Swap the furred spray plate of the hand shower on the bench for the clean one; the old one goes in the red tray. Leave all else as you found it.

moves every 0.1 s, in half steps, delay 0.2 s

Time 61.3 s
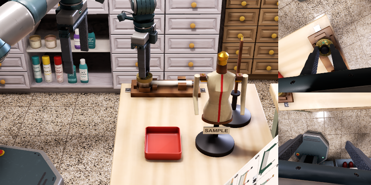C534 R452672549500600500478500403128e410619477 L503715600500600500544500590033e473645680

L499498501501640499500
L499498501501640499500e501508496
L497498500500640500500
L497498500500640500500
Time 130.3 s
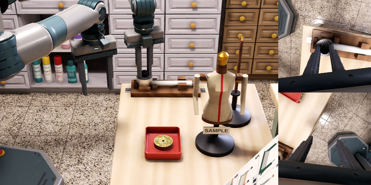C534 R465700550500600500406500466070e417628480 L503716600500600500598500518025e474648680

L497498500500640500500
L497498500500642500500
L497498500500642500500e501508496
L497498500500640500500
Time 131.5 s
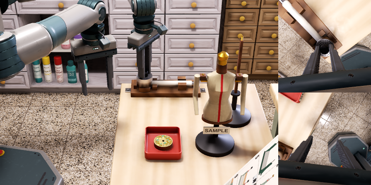C534 R465700550500600500406500466070e417628480 L503716600500600501435501424026e474651680

hold
hold
L497498500499502501521
hold
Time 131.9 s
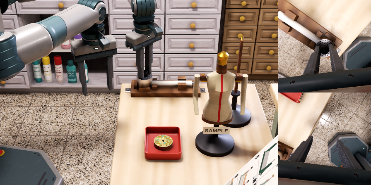C534 R465700550500600500406500466070e417628480 L503716600500600501425501434025e474652680

hold
hold
L499494501
L499476501
L497450500e498470496
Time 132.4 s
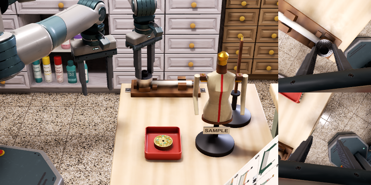C534 R465700550500600500406500466070e417628480 L503716600500600500425500434046e474652680

L497424500
L497406500
L500396500
L497390500
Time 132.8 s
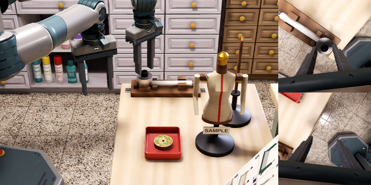C534 R465700550500600500406500466070e417628480 L503709600500600500425500434046e474648680

L497394500e491442486
L497404500
L497434500
hold
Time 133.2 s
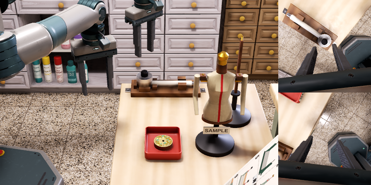C534 R465700550500600500406500466070e417628480 L503691600500600500425500434046e473638678

hold
hold
hold
hold
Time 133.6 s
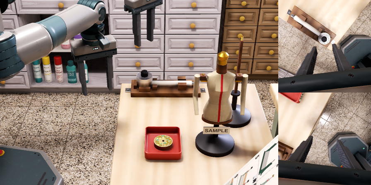C534 R465700550500600500406500466070e417628480 L503683600500600500425500434046e472633677

hold
hold
hold
hold
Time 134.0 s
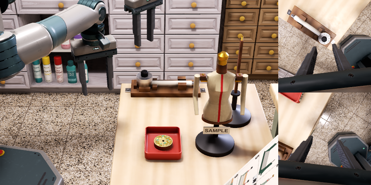C534 R465700550500600500406500466070e417628480 L503683600500600500425500434046e472633677

hold
hold
hold
hold
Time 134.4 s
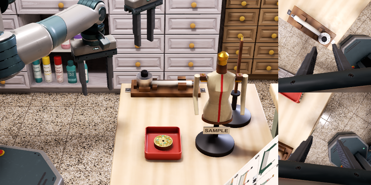C534 R465700550500600500406500466070e417628480 L503683600500600500425500434046e472633677

done
